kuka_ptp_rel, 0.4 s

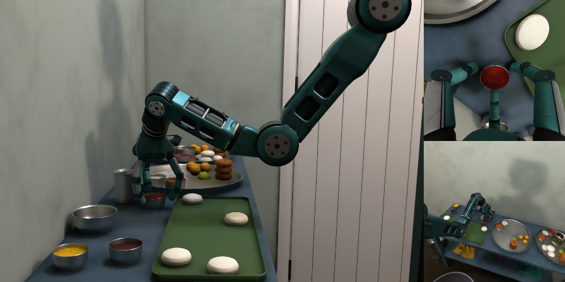R joints 1 29 88 -33 -93 -132, 561 -70 34, 0 0 -100, -52 85 0, 68, tips 0 -42 152, 37 21 153, -37 21 153. Torso joints 602. Base. Camera 343 953 323, 8 -99 -15, -100 -8 1

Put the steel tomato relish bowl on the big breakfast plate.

PTP_REL {A1 -0.11, A2 -0.19, A3 -0.58, A4 -0.17, A5 0.51, A6 1.00}
GRIP(69.0)
